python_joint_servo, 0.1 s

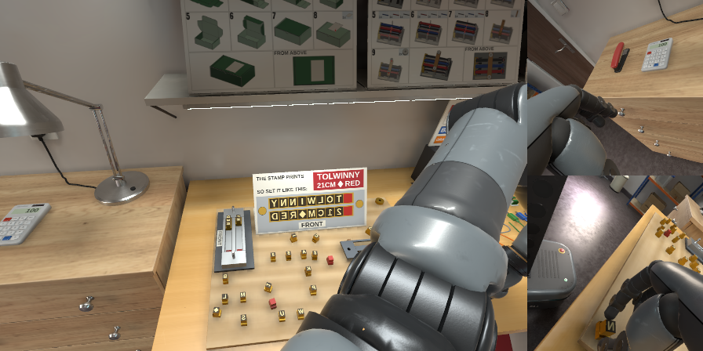R joints -6 110 -126 92 45 79 -21, -94 -569 909, 0 0 -100, 66 75 0, 10, tips 17 28 123, 25 65 124, 6 44 75, -13 40 67. L joints 42 56 -21 124 51 -99 50, 569 208 1183, 0 0 -100, -100 0 0, 96, tips 17 13 122, 29 -106 123, 6 -107 125, -18 -107 121. Torso joints 725. Base. Head -51 38. Camera 105 -68 1493, 50 -61 -61, -78 -63 0
right.servo_j([-0.107, 1.920, -2.205, 1.603, 0.789, 1.378, -0.374])
right.gripper.move(0.010)
right.move_thumb(0.017, 0.028, 0.123)
right.move_index(0.025, 0.065, 0.124)
right.move_middle(0.006, 0.044, 0.075)
right.move_ring(-0.013, 0.040, 0.067)
left.servo_j([0.739, 0.980, -0.359, 2.158, 0.890, -1.729, 0.876])
left.gripper.move(0.096)
left.move_thumb(0.017, 0.013, 0.122)
left.move_index(0.029, -0.106, 0.123)
left.move_middle(0.006, -0.107, 0.125)
left.move_ring(-0.018, -0.107, 0.121)
torso.move(0.725)
base.move(0.000, 0.000, 0.000)
head.move(-0.888, 0.656)

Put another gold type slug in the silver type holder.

right.servo_j([-0.107, 1.921, -2.205, 1.603, 0.788, 1.377, -0.373])
right.gripper.move(0.009)
right.move_thumb(0.017, 0.030, 0.123)
right.move_index(0.025, 0.064, 0.124)
head.move(-0.886, 0.656)
